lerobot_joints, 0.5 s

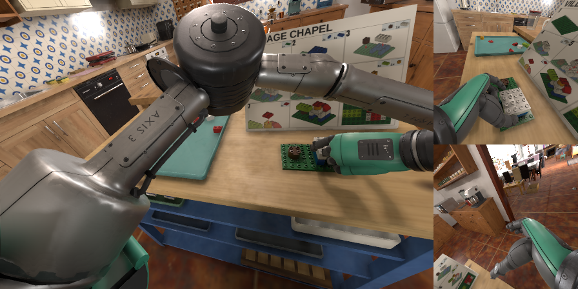R joints 43 109 32 119 -90 82 -65, 467 -318 424, 72 43 -54, 50 -86 -1, 96, tips 15 -12 123, 21 106 124, 4 106 125, -13 107 122, -28 104 102. L joints 128 -1 -115 84 -94 114 22, 568 43 50, 60 25 -76, 38 -92 -1, 46, tips 16 -5 124, 16 -88 125, 6 -45 64, -10 -43 57, -22 -41 51. Torso joints 109. Base. Head 38 25. Camera 213 57 345, 54 56 -63, 58 -79 -19
{"right_j1.pos": 43.1, "right_j2.pos": 108.5, "right_j3.pos": 31.6, "right_j4.pos": 119.4, "right_j5.pos": -89.6, "right_j6.pos": 82.1, "right_j7.pos": -64.8, "right_grip.pos": 100, "right_thumb_x.pos": 14.9, "right_thumb_y.pos": -12.0, "right_thumb_z.pos": 123.1, "right_index_x.pos": 21.1, "right_index_y.pos": 105.6, "right_index_z.pos": 124.2, "right_middle_x.pos": 3.9, "right_middle_y.pos": 106.3, "right_middle_z.pos": 125.3, "right_ring_x.pos": -12.5, "right_ring_y.pos": 106.7, "right_ring_z.pos": 121.6, "right_little_x.pos": -28.1, "right_little_y.pos": 104.4, "right_little_z.pos": 102.2, "left_j1.pos": 128.4, "left_j2.pos": -1.3, "left_j3.pos": -114.8, "left_j4.pos": 83.6, "left_j5.pos": -93.8, "left_j6.pos": 114.3, "left_j7.pos": 21.5, "left_grip.pos": 48, "left_thumb_x.pos": 16.3, "left_thumb_y.pos": -5.2, "left_thumb_z.pos": 124.3, "left_index_x.pos": 15.5, "left_index_y.pos": -87.8, "left_index_z.pos": 125.5, "left_middle_x.pos": 6.3, "left_middle_y.pos": -44.8, "left_middle_z.pos": 64.1, "left_ring_x.pos": -10.2, "left_ring_y.pos": -42.5, "left_ring_z.pos": 56.7, "left_little_x.pos": -22.1, "left_little_y.pos": -41.1, "left_little_z.pos": 51.5, "t1.pos": 109.3, "forward.pos": 0.0, "left.pos": 0.0, "turn_left.pos": 0.0, "pan.pos": 37.9, "tilt.pos": 25.0}

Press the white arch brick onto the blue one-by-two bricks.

{"right_j1.pos": 43.1, "right_j2.pos": 108.5, "right_j3.pos": 31.5, "right_j4.pos": 119.5, "right_j5.pos": -89.7, "right_j6.pos": 82.1, "right_j7.pos": -64.7, "right_grip.pos": 100, "right_thumb_x.pos": 14.9, "right_thumb_y.pos": -12.0, "right_thumb_z.pos": 123.1, "right_index_x.pos": 21.1, "right_index_y.pos": 105.6, "right_index_z.pos": 124.3, "right_middle_x.pos": 3.9, "right_middle_y.pos": 106.3, "right_middle_z.pos": 125.3, "right_ring_x.pos": -12.6, "right_ring_y.pos": 106.7, "right_ring_z.pos": 121.6, "right_little_x.pos": -28.1, "right_little_y.pos": 104.3, "right_little_z.pos": 102.2, "left_j1.pos": 130.8, "left_j2.pos": -1.5, "left_j3.pos": -114.6, "left_j4.pos": 83.3, "left_j5.pos": -92.0, "left_j6.pos": 114.7, "left_j7.pos": 20.3, "left_grip.pos": 36, "left_thumb_x.pos": 15.2, "left_thumb_y.pos": -10.9, "left_thumb_z.pos": 124.3, "left_index_x.pos": 15.2, "left_index_y.pos": -81.7, "left_index_z.pos": 125.6, "left_middle_x.pos": 6.3, "left_middle_y.pos": -43.7, "left_middle_z.pos": 73.8, "left_ring_x.pos": -10.2, "left_ring_y.pos": -40.2, "left_ring_z.pos": 65.8, "left_little_x.pos": -21.0, "left_little_y.pos": -39.4, "left_little_z.pos": 59.2, "t1.pos": 109.7, "forward.pos": -0.1, "left.pos": 0.2, "turn_left.pos": 0.0, "pan.pos": 37.9, "tilt.pos": 25.0}
